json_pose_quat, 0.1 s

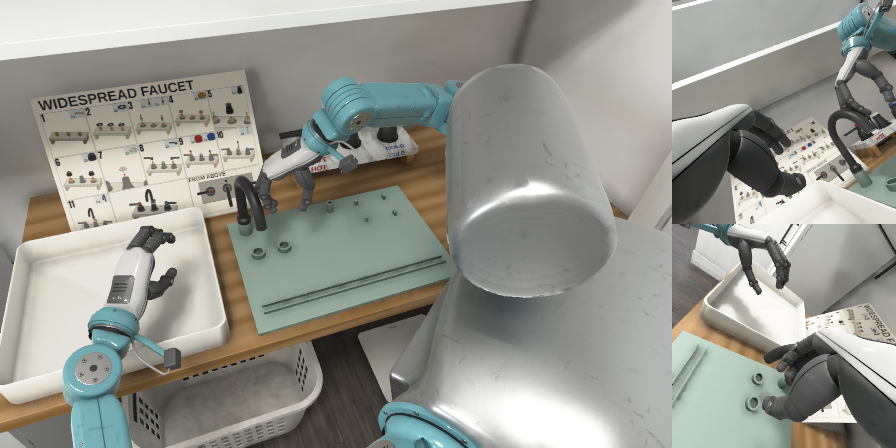R 508 -101 154, 0 0 -100, 82 58 0, 38, tips 16 20 124, 21 73 125, 4 73 125. L 588 109 148, 35 -78 -52, -37 39 -84, 40, tips 15 -19 124, 21 -75 125, 4 -74 125. Base. Camera 81 375 709, 40 -60 -69, -82 -57 2
{"right": {"position": [0.508, -0.101, 0.154], "rotation": [0.001, 0.459, 0.888, -0.002], "gripper": 0.038, "thumb": [0.016, 0.020, 0.124], "index": [0.021, 0.073, 0.125], "middle": [0.004, 0.073, 0.125]}, "left": {"position": [0.588, 0.109, 0.148], "rotation": [0.061, -0.259, 0.831, -0.488], "gripper": 0.040, "thumb": [0.015, -0.019, 0.124], "index": [0.021, -0.075, 0.125], "middle": [0.004, -0.074, 0.125]}, "base": [0.000, 0.000, 0.000]}

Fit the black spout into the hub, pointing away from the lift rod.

{"right": {"position": [0.507, -0.105, 0.154], "rotation": [0.001, 0.459, 0.889, -0.001]}, "left": {"thumb": [0.014, -0.019, 0.124], "middle": [0.004, -0.075, 0.125]}}
